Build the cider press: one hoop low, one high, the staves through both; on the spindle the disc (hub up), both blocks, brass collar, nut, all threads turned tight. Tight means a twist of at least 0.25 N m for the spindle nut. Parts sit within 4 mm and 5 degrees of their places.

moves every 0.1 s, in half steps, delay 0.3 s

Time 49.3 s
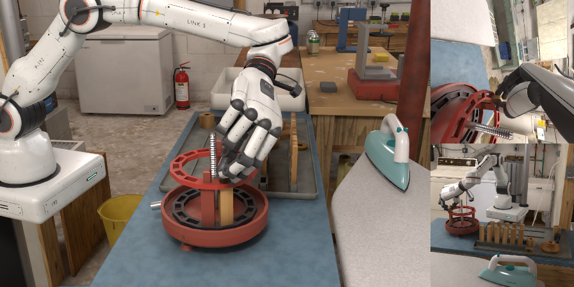C522 R505590436442579480527496404014t521547677i534581678m509583678r486561580l469559572e429521505

Rr500496506l502497505
Rr500499507l501498504
hold
Rr500500503l500500502
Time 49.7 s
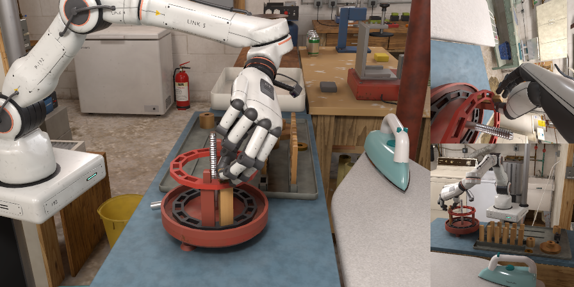C522 R505590436442579480527496404022t521545677i534589678m509588678r486557587l469556579e429521505

Rr500500501l500501502
hold
Rl500501502
R497494501
R497472501
R497448501500498500500t500499500m500501500l501500500
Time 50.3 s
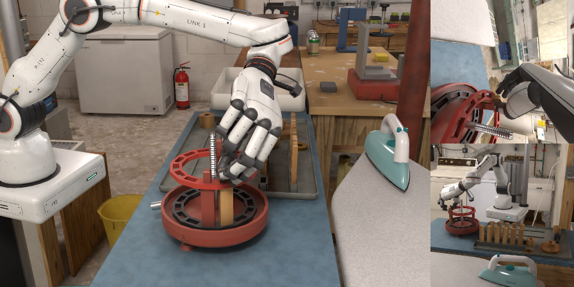C522 R505590436442579480527496404022t521545677i534589678m509588678r486557594l469555584e429521505

R503450508500496500500
R511468520500490500500m500501500
R528486539499480502500
R540500558499470502500
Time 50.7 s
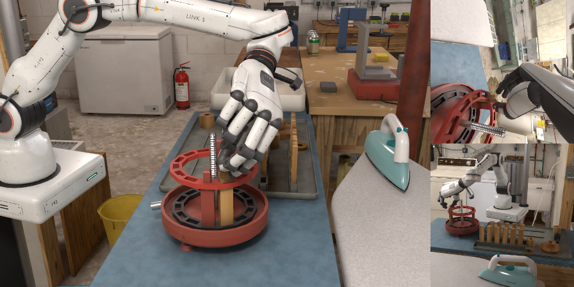C522 R505582436443579480528496404023t521545677i534589678m509588678r486557594l470556585e428519506

R547510570502464501500
R549510575502462501500
R549508575501462498500
R550508573501462498500
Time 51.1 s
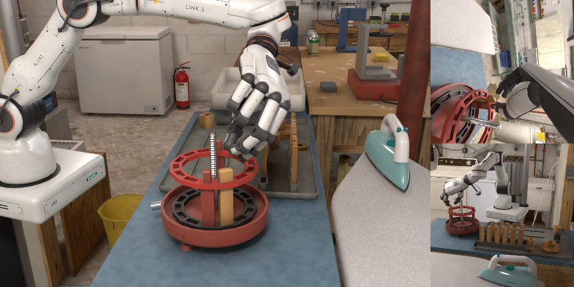C522 R510580444445579472541496409023t521544677i534589678m509589678r486557594l470555585e427518510

R548508573503462499500
R548510573503460499500
R548510573503460499500
R550508573503462499500
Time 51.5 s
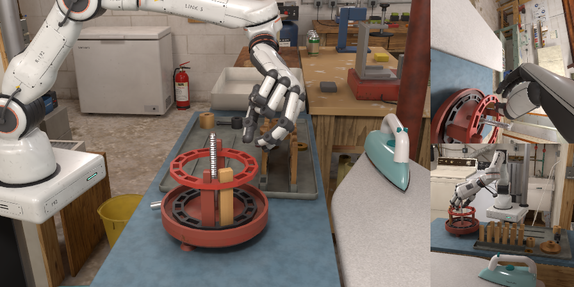C522 R522583460454578458565497424023t521544677i534589678m509589678r486557594l470555585e424515517

R551508572503462499500
R549510571503460497500
R546508567505462498500
R542510563504464500500
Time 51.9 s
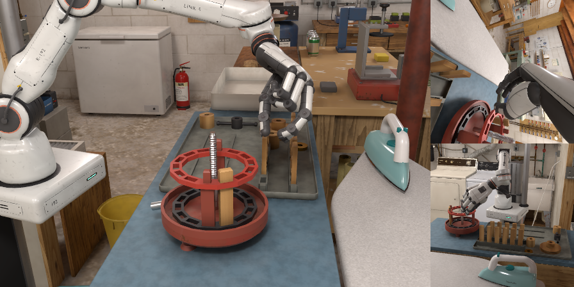C522 R535585477469578446586499449023t521544677i534589678m509589678r486557594l470555585e422513523

R533518548503472499500
R518528528503484497500
R508530512503492497500
R501526503
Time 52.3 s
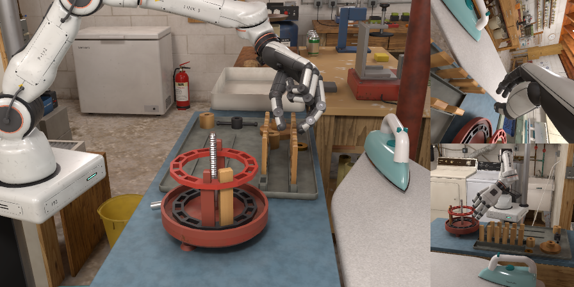C522 R546588492483578440597501474023t521544677i534589678m509589678r486557594l470555585e422513526

R496514498
R497502497
hold
hold
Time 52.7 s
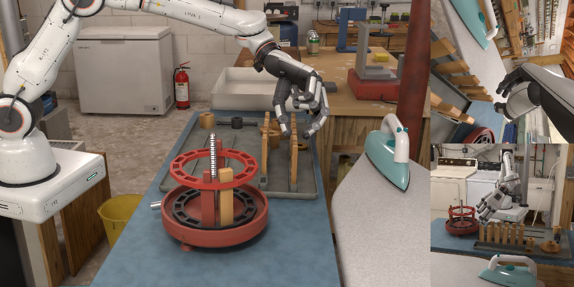C522 R548594495487579440598500479023t521544677i534589678m509589678r486557594l470555585e423514526

hold
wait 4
R496518498498498499500
R497538501
R497544501
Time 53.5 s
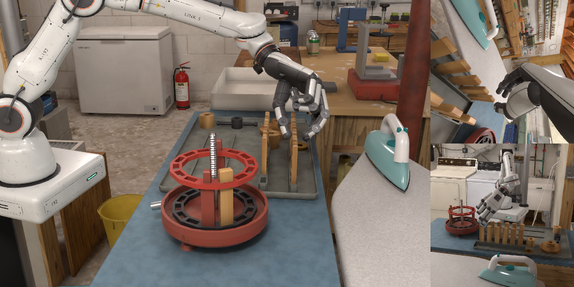C522 R548594495487579441598500479023t521544677i534589678m509589678r486557594l470555585e423514526

R498530499
R496516498
hold
hold
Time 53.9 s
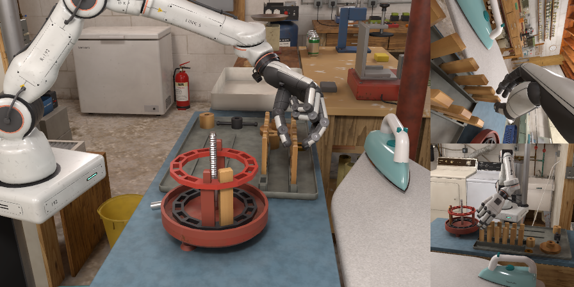C522 R548601495488579440598500480023t521544677i534589678m509589678r486557594l470555585e424515526

Rt500503500i500496500m500497500
Rt500506500i500494500m500495500
Ri500494500m500495500
Rt500505500i500494500m500495500
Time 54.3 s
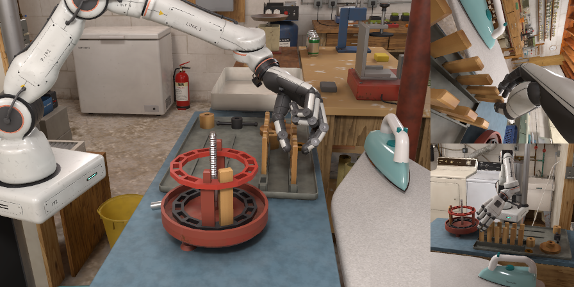C522 R548603495488579440598500480022t521545677i534588678m509588678r486557594l470555585e424515526

Rt500505500i500494500m500495500
Rt500502500i499493500m500495500
Rt500503499i499498499m500499499
Rt501508497i499497498m500498498r500500498l500500498
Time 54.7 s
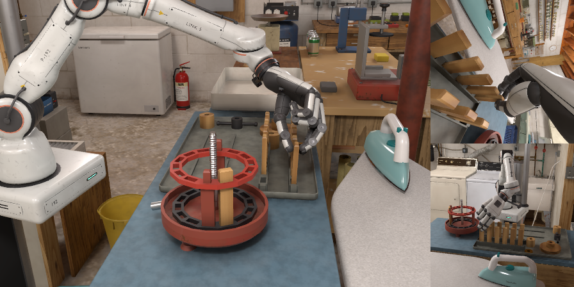C522 R548603495488579440598500480010t521550677i534580679m509582678r486557594l470555585e424515526

Rt501514496i499496498m500497498r500500496l501500496
Ri499494498m500495498r500500496
Rr500500496l501501496
R498486499i498493498m499494498r500500496l501501496
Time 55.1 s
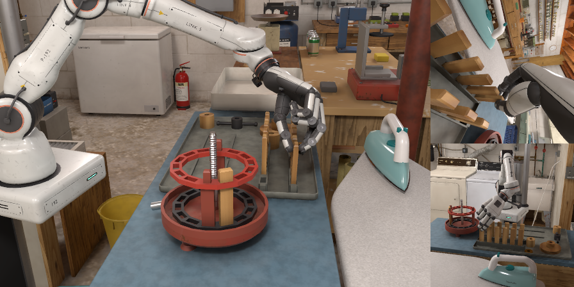C522 R548603495488579440598500480008t521551677i534580678m509582678r486557592l470556583e424515526

R498474499r500501496
R496468500r500501496l500501497
R496476500i499493497r499501496l500501497
R496484498
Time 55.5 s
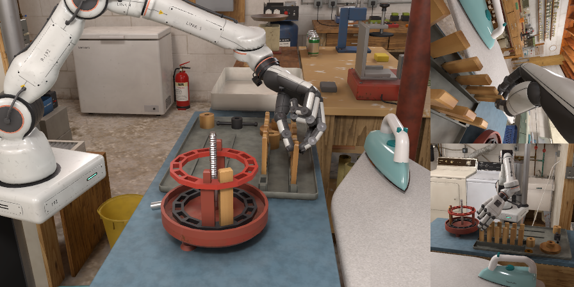C522 R548601495488579440598500480007t521552677i534580679m509581678r486557587l470557578e424515526

Rr499501497l500501497
hold
hold
R498472499r500502499l500501499
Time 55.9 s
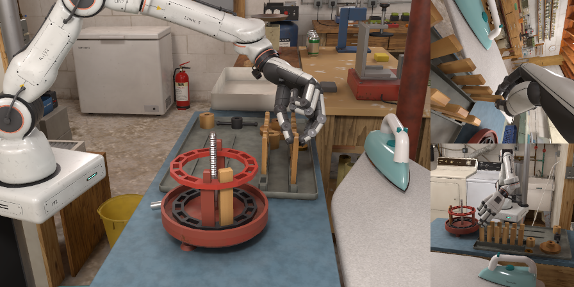C522 R548597495488579440598500480007t521552677i534579678m509581678r486558582l470558574e423514526

R496444498
R493416492500502500500
R484408482500506500500r500502499
R476404467500512500500
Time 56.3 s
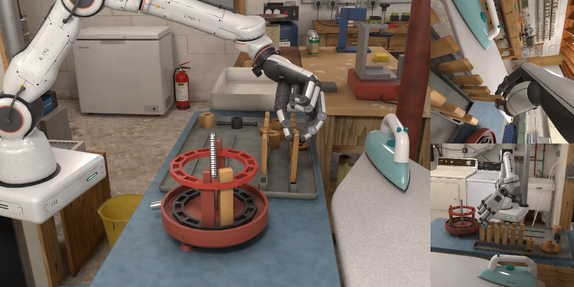C522 R548593495488579440598500480007t521552677i534579678m509581678r486559580l469559573e423514526

R464416453500518500500
R457436436500522500500
R449450424500526500500
R445464418500530500500
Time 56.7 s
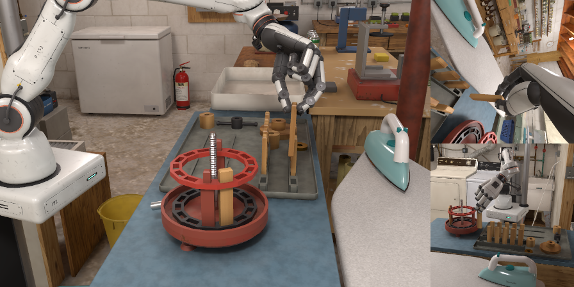C522 R543572488484579441596499472007t521552677i534579678m509581678r486561579l469559572e417510524

R443474417497530501500
R441478413497532501500
R441478413497532501500
R442478414497530501500
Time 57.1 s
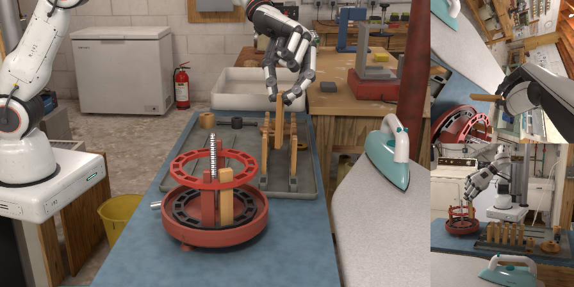C522 R532564471473580446588498453007t521552677i534579678m509581678r486561579l469559572e414508520

R444480415497530501500
R445480418499528502500
R448486426499526502500
R463500446497520501500
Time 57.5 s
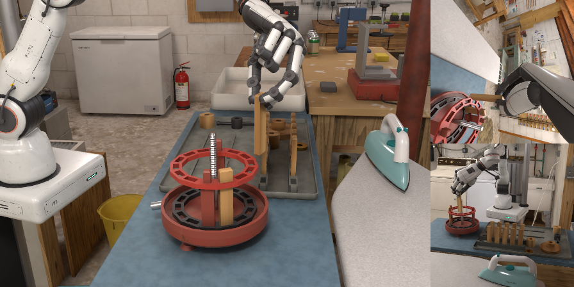C522 R521560455463579452577498436007t521552677i534579678m509581678r486561579l469559572e414508516

R480520471497510501500
R492526490497504501500
R494524495
R496512498
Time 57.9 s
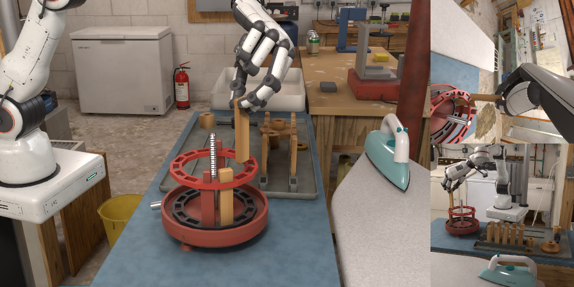C522 R512559442456580459565498424007t521552677i534579678m509581678r486561579l469559572e414509512

hold
hold
hold
hold
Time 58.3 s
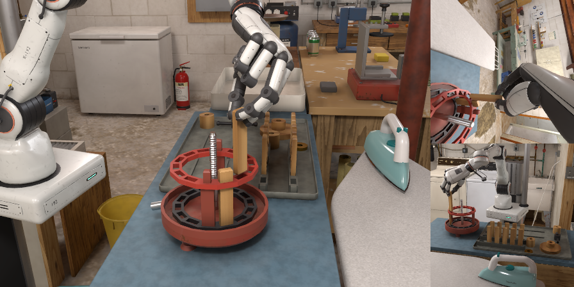C522 R512563441455579459565497424007t521552677i534579678m509581678r486561579l469559572e414509511

hold
hold
R497500501
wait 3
R501504503499502502500
R505510504497502503500
R503518503
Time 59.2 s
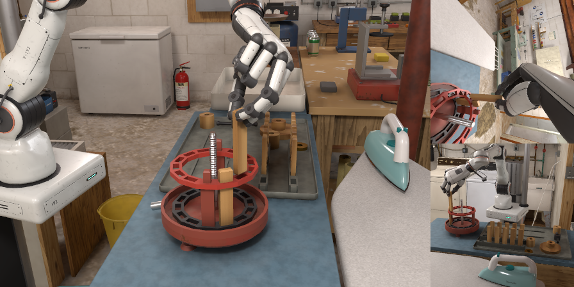C522 R512563441455579459565497424007t521552677i534579678m509581678r486561579l469559572e414509511

R497518501
R496512500
hold
hold
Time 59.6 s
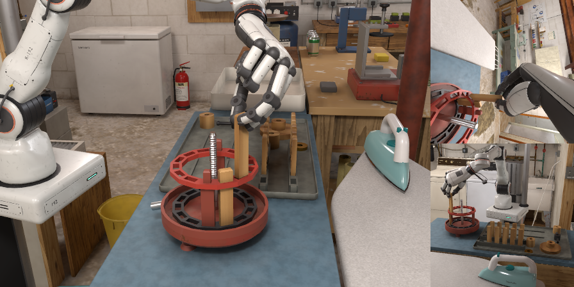C522 R512566441453578458564497423007t521552677i534579678m509581678r486561579l469559572e416510512

hold
hold
R498524499
R498552499
R498572499
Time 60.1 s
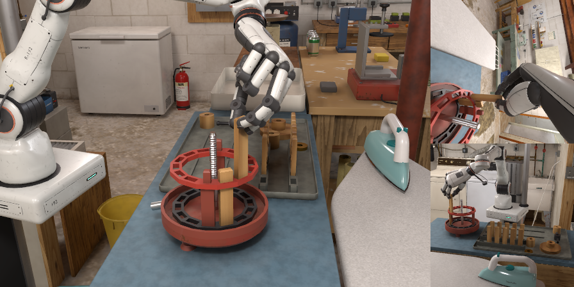C522 R512567442453578458564497423007t521552677i534579678m509581678r486561579l469559572e416510512

R498574499
R498566499
R498550499500500500500
R496530500
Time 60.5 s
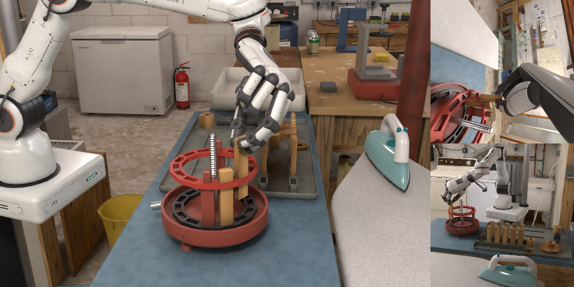C522 R512581441453578458564497423007t521552677i534579678m509581678r486561579l469559572e418511511

R496518500t501509497i499496499m500496498
R498506499t500503499i500499499m500499499
Rt500499500i500501500m500501500
Rt500499500i500501500m500501500
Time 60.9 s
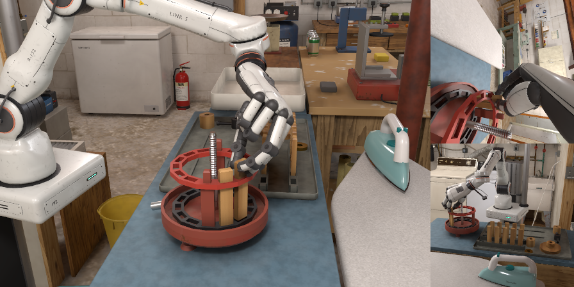C522 R512589441453577458564497423007t521551677i534579678m509581678r486561579l469559572e419512511

Rt500498500i500502500m500502500
Rt500498500i500502500m500502500
Rt500495500i500506500m500505500r500499502l500499502
Ri500506500r500500505
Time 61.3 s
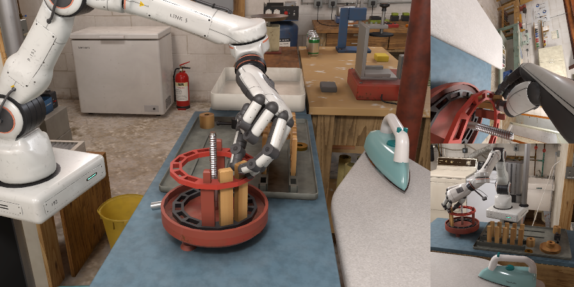C522 R512590441453578458564497423011t521550677i534581678m509583678r486561579l469559572e419512511

Rr500498505l501497507
Rr500497509l501499504
Rl501498507
Rr499501505l501499506
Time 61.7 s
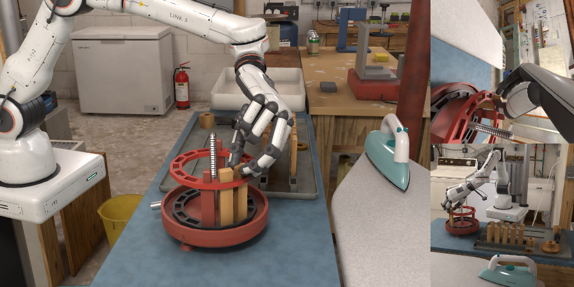C522 R512590441453578458564497423022t521545677i534588678m509588678r486560584l469558576e419512511

Rr500500503l501498504
Rl500500502
Rr500499502l500500501
hold
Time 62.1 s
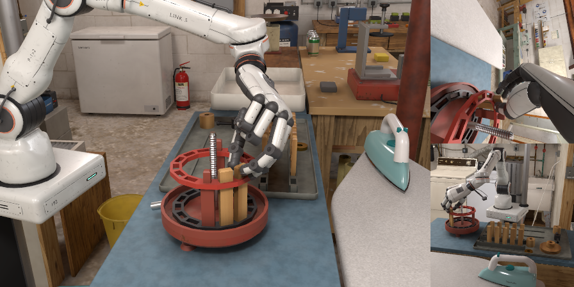C522 R512590441453578458564497423022t521544677i534588678m509588678r486558592l470555583e419512511

hold
R497474501
R497450501
R498446508498498499500
R502464521500494500500t500499500i499501500m500501500
R511484547502488501500
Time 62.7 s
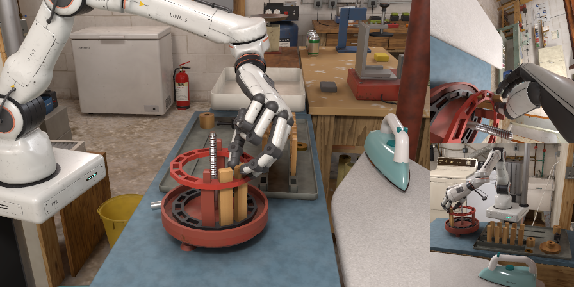C522 R512586441453577458564497423022t521544677i534588678m509588678r486557594l469555584e418511511

R519500570502480501500
R523510590500474500500
R523510599502472501500
R524512601502472501500
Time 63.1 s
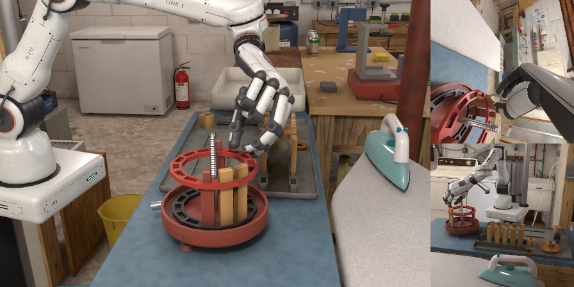C522 R514580448456578455569498428024t521544677i533589678m509589678r486557594l469555584e415509515

R527512600503472499500
R526512598504474500500
R525510599504472500500
R524510597504472500500
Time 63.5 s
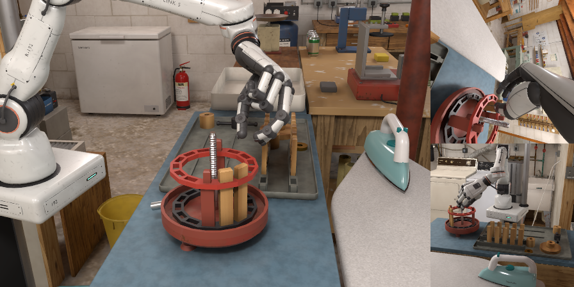C522 R520582467464577447582498442024t521544677i533589678m509589678r486557594l469555584e412507520

R523510599504472500500
R523510594504474500500
R521512584504476500500
R514522561504482500500
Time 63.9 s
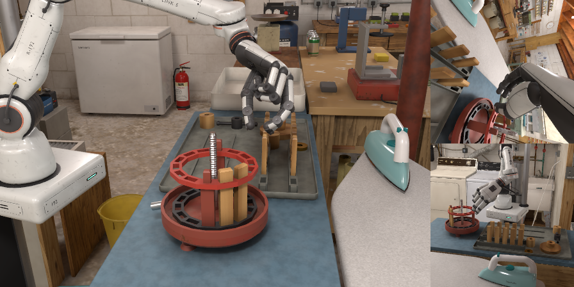C522 R527586492477578442593499463024t521544677i533589678m509589678r486557594l469555584e409505526

R507528532503490499500
R501530512
R497522501
R496512498
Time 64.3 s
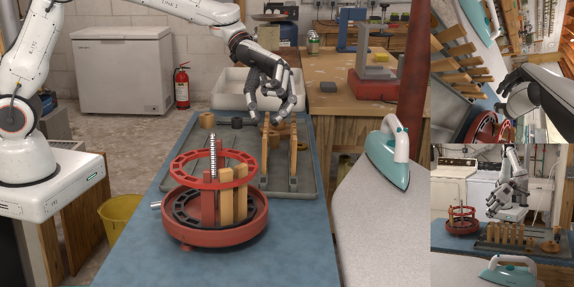C522 R531590508486579440598500478024t521544677i533589678m509589678r486557594l469555584e410506529

hold
hold
hold
hold
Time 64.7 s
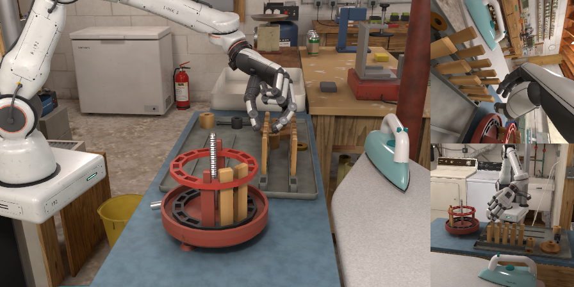C522 R531594509487579440598500479024t521544677i533589678m509589678r486557594l469555584e410506530

R498518499500498500500
R498538499
R498542499501498498500
R496530498
R496514498
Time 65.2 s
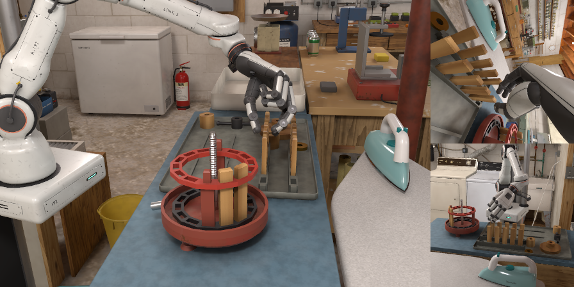C522 R531597509487579440598500480024t521544677i533589678m509589678r486557594l469555584e411507530

hold
hold
Rt501504500i500497500m500497500
R496498498t501506500i500494500m500494500
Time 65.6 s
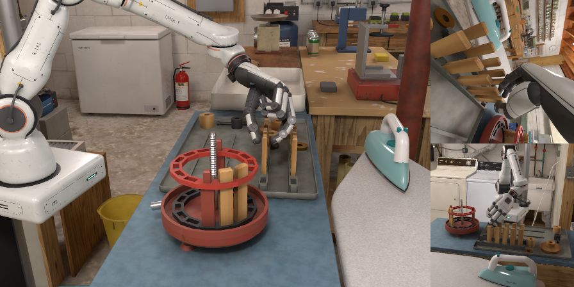C522 R532603509488579440598500480024t521544677i533589678m509589678r486557594l469555584e412508530

Rt500506500
Rt500505500i500494500m500494500
Rt500505500i500494500m500494500
Rt500501500i500494500m500498500
Rt500503499i500498499m500498499
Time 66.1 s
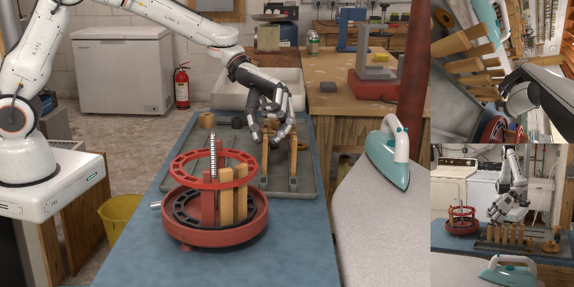C522 R531603509488579440598500480012t521550677i533583678m509583678r486557594l469555584e412507530

Rt501508498i500498499m500497498r500500499l501500499
Rt501513496i499497498m500495497r500500496l501501496
Rt501514496i499494498m499494497
R498496499m499493497r500500496l501501496
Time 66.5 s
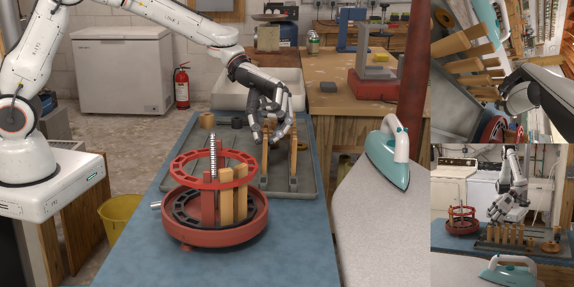C522 R531603509488579440598500480009t521549677i534579679m509581679r486557594l469555584e412507530

R498486499t501512496r500500496l501501497
R496474498r500501496l501501497
R496468498r500501496l500501497
R496474498
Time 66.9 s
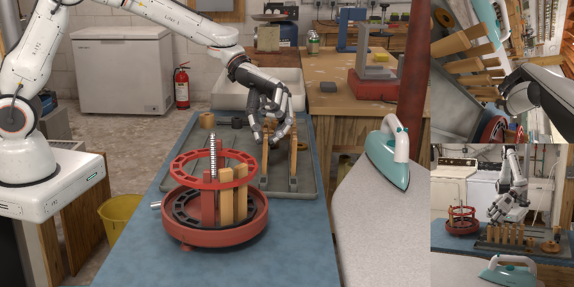C522 R531603509488579440598500480007t521552677i534580678m509581678r486557589l470557580e412507530

R498484499r500501496l500501497
hold
Rr499501497l500501497
Rm500494498r499501497
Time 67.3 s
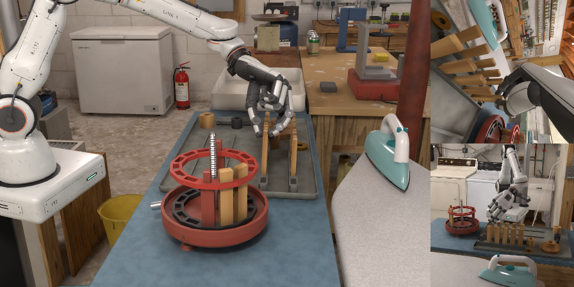C522 R531597509488579440598499480007t522551677i534580678m509580678r486558584l470558576e410506529

R496494498
R496470498r500502499
R497440497
R494412489500502500500
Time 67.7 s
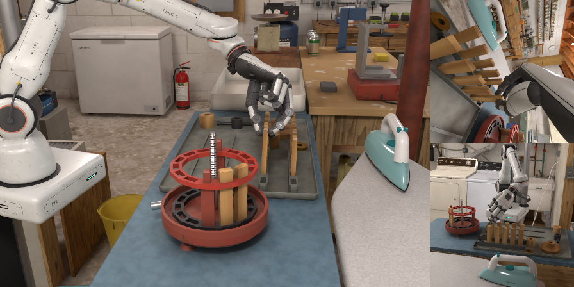C522 R531597509488579440598500480007t522551677i534580678m509580678r486559581l469559573e410506529

R490398473
R484400453500504500500
R479416431500506500500
R474436413500508500500
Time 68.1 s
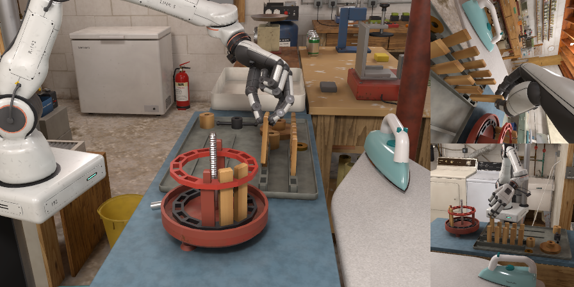C522 R531583507488579440598499480007t522552677i534580678m509580679r486561580l469559572e405504528

R471452401499508497500
R470466396499510497500
R469472394498510499500
R471474394498508499500
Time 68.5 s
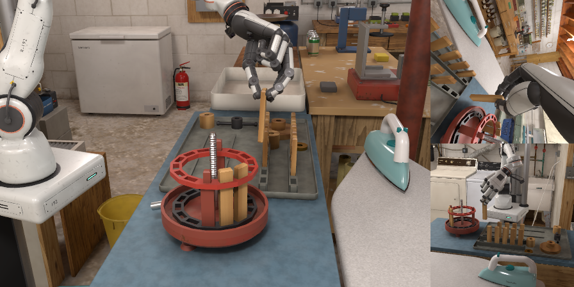C522 R527567491486579441597499476007t522552677i534580678m509580679r486561580l469559572e399501523

R468474393499510497500
R469476395497510497500
R473480406496508498500
R479494431
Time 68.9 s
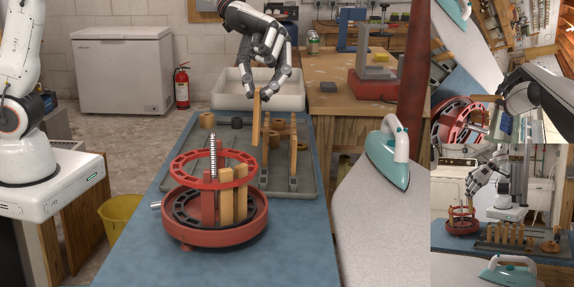C522 R521561468483580442595498469007t522552677i534580678m509580679r486561580l469559572e396500518

R488512459498502499500
R493522481
R495522496498502499500
R497514501
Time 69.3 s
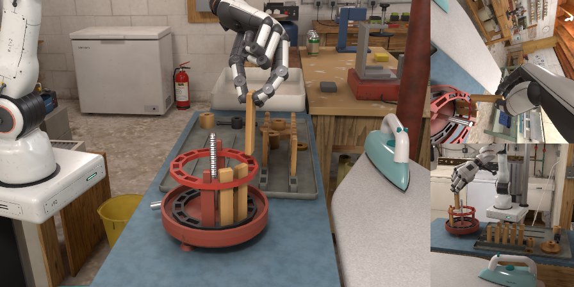C522 R517559450480580443593497464007t522552677i534580678m509580679r486561580l469559572e395500515

hold
hold
hold
hold
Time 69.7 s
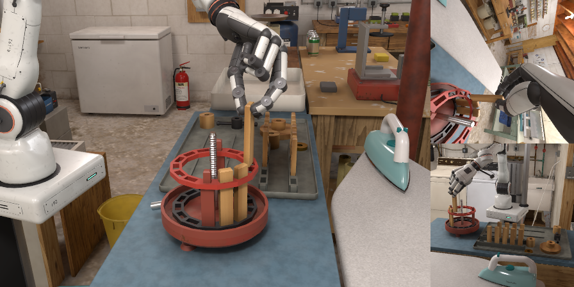C522 R517563449480579442593497463007t522552677i534580678m509580679r486561580l469559572e396500515

R497504501498498499500
R498510504496496498500
R498516504497498497500
R497516501i498493498
R496510498
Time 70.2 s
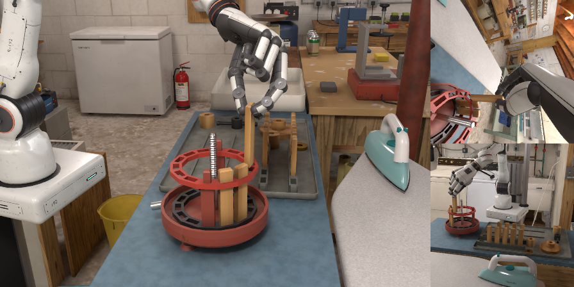C522 R517564449481579441593496464007t522552677i534580678m509580679r486561580l469559572e395500516

R496502498
hold
R497498501
hold
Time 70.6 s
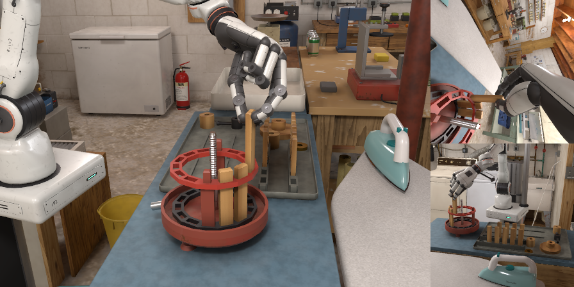C522 R517567449482578441593495465007t522551677i533580679m509580679r486561580l469559572e395500516

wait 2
R496524498
R496552498
R498572499
R498574499
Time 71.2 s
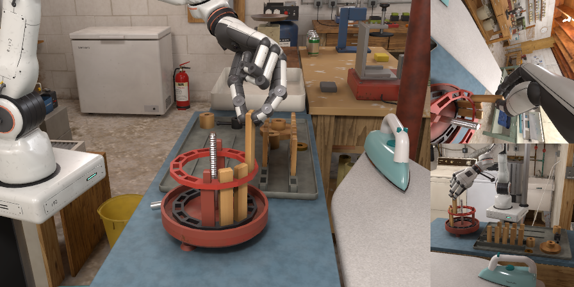C522 R517569449482579441593494465007t522551677i533580679m509580679r486561580l469559572e395500516

R498568499
R498552499
R496532500500500500500
R496518500t501509498i499495498m500495498
